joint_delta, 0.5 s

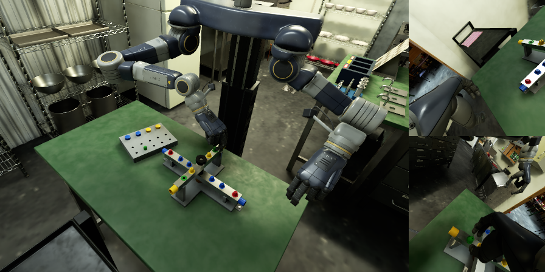R joints 25 77 -96 116 66 -52 15, 311 73 983, 0 4 -100, 16 99 4, 25, tips 15 28 124, 24 67 126, 6 67 126, -10 40 63, -22 39 56. L joints 87 68 -67 104 80 -80 -11, 442 378 1058, 0 -1 -100, -94 35 -1, 37, tips 15 -21 125, 23 -72 125, 6 -73 125, -10 -40 66, -21 -39 60. Torso joints 625. Base. Camera 881 301 1527, -69 -33 -64, -48 88 6

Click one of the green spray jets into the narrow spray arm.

R541500495512520506465501t500500500i500499500m500500500r500500503l500500504 L500500500499500500500500t500501500i500500500m500500500r500500500l500500500 B500500500
